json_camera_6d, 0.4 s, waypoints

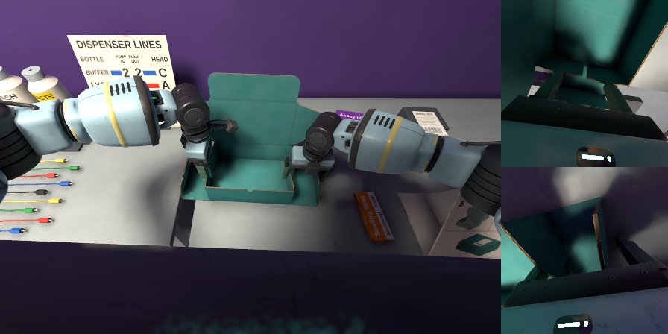R 169 29 679, -4 55 83, 100 8 0, 110. L -128 -16 622, 0 54 84, -6 84 -54, 77. Base. Head 2 56. Camera 591, 0 -57 -82
{"right": {"position": [0.169, 0.029, 0.679], "rotation": [0.067, -0.831, 0.552, 0.997, 0.077, -0.005], "gripper": 0.110}, "left": {"position": [-0.128, -0.016, 0.622], "rotation": [0.998, 0.048, -0.033, -0.058, 0.838, -0.543], "gripper": 0.077}, "base": [0.000, 0.000, 0.000], "head": [0.036, 0.972]}

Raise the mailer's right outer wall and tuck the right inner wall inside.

{"right": {"position": [0.155, 0.029, 0.683], "rotation": [0.063, -0.830, 0.554, 0.997, 0.076, 0.001], "gripper": 0.110}, "left": {"position": [-0.129, -0.008, 0.632], "rotation": [0.998, 0.053, -0.029, -0.060, 0.831, -0.553], "gripper": 0.078}, "base": [0.000, 0.000, 0.000], "head": [0.036, 0.972]}
